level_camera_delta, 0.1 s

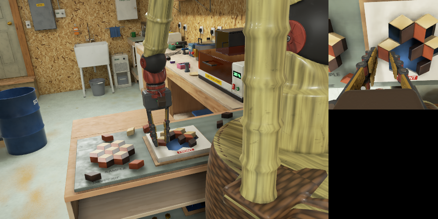R -46 439 876, 0 100 0, 96 0 27, 30. Base. Camera 499, -3 35 94, 100 7 0

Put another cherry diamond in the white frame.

R500493500 B500500500
